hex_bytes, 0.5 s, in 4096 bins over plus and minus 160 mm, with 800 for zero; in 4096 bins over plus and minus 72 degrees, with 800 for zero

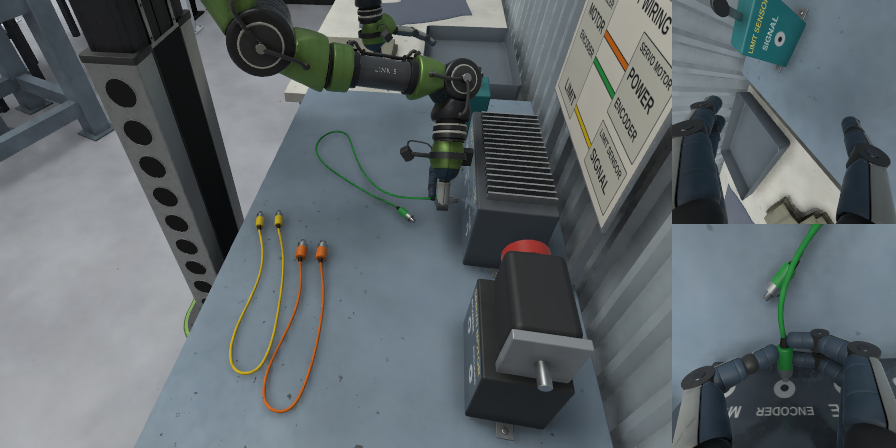R 186 597 643, -1 100 0, 12 0 99, 8, tips 0 -13 127, 12 11 130, -12 13 131. L 168 500 1070, 71 71 -3, -70 68 -23, 126, tips 0 75 145, 12 -74 147, -12 -74 147. Base. Camera 645, -3 71 70, 100 4 0

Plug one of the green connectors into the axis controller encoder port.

7917E681380C7FA800FFF800800800800800800800800800800800800800800800000800800800800800800800800800800800800
